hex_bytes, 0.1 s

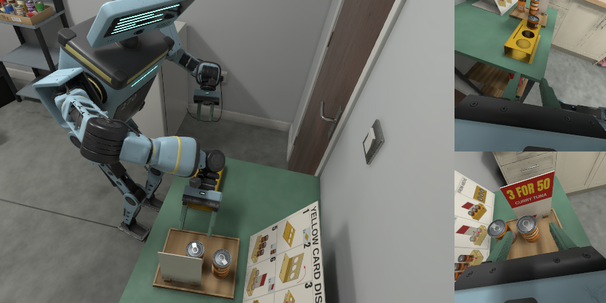R -31 774 432, -16 59 -80, -98 0 19, 76. L -34 786 963, -5 53 -84, -100 -1 5, 40. Base. Camera 1723, 6 71 70, 100 -8 0

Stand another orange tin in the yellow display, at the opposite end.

83A7F084D82180D7E54FF800800800800800800A29800800800
